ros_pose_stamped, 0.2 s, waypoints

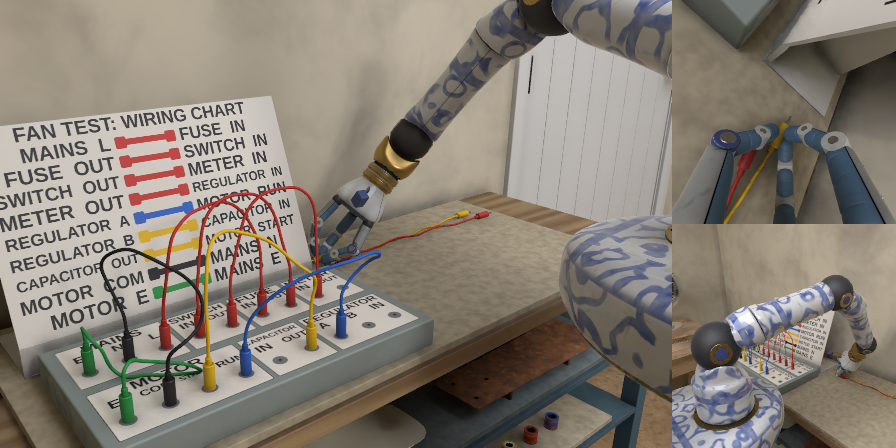R 666 109 31, 23 61 -76, 95 4 32, 9, tips 0 -15 145, 8 4 144, -10 8 146. Base. Camera -167 764 461, 73 -60 -34, -64 -77 0
pose: {position: {x: 0.6664, y: 0.1091, z: 0.0306}, orientation: {x: -0.609, y: -0.713, z: -0.327, w: 0.120}}
gripper: {position: 0.0086}
thumb: {thumb_x: 0.0000, thumb_y: -0.0148, thumb_z: 0.1454}
index: {index_x: 0.0079, index_y: 0.0044, index_z: 0.1436}
middle: {middle_x: -0.0105, middle_y: 0.0078, middle_z: 0.1461}
base: {forward: 0.0000, left: 0.0000, turn_left: 0.000}

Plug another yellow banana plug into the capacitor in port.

pose: {position: {x: 0.6667, y: 0.1097, z: 0.0405}, orientation: {x: -0.609, y: -0.712, z: -0.328, w: 0.119}}
gripper: {position: 0.0000}
thumb: {thumb_x: 0.0000, thumb_y: -0.0129, thumb_z: 0.1453}
index: {index_x: 0.0078, index_y: 0.0043, index_z: 0.1440}
middle: {middle_x: -0.0085, middle_y: 0.0038, middle_z: 0.1446}
base: {forward: 0.0000, left: 0.0001, turn_left: 0.000}
